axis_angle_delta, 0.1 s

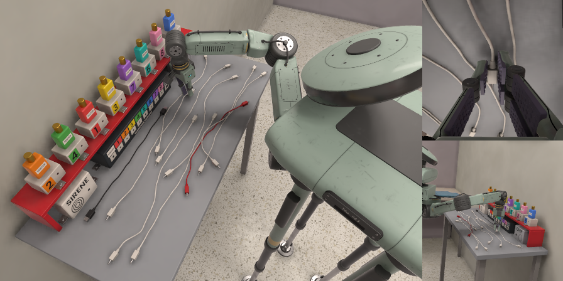R 715 9 36, 1 -16 -99, 100 3 0, 13. Base. Camera -11 538 894, 45 -40 -80, -67 -74 0

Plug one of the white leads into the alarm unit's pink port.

position: 0.1 -0.1 0.7; rotation: -0.02 -0.02 1.00 9.1; gripper: 0.0
